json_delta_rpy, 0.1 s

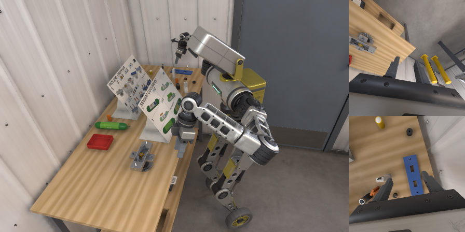R 65 -794 969, 23 -24 -94, -62 -78 4, 78. L 426 331 1182, 31 9 -95, 10 99 13, 39. Base. Camera 591 953 1883, -19 -75 -63, -95 31 -7

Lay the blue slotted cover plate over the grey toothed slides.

{"right": {"position": {"x": -6.6, "y": -2.7, "z": -20.4}, "rotation": {"roll": 0.2, "pitch": -0.9, "yaw": 0.0}}}
